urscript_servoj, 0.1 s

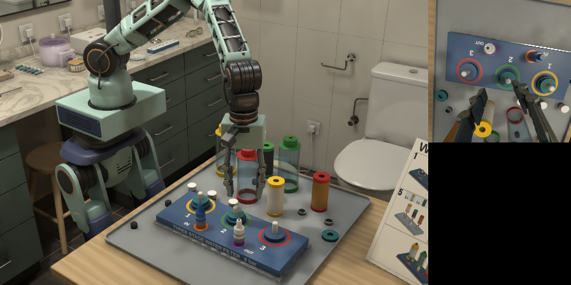R joints -21 50 -49 85 41 63 27, 592 -100 132, 3 0 -100, -90 -44 -2, 56. Torso joints 435. Base. Camera 1167 -946 794, -55 70 -47, 79 61 -2
servoj([-0.3589, 0.8768, -0.8621, 1.4827, 0.7243, 1.0923, 0.4682])
rq_move(152)
set_torso([0.435])
set_base([0.000, 0.000, 0.0000])

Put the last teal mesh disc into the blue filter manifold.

servoj([-0.3271, 0.9044, -0.7884, 1.3380, 0.6873, 1.1064, 0.3109])
rq_move(149)
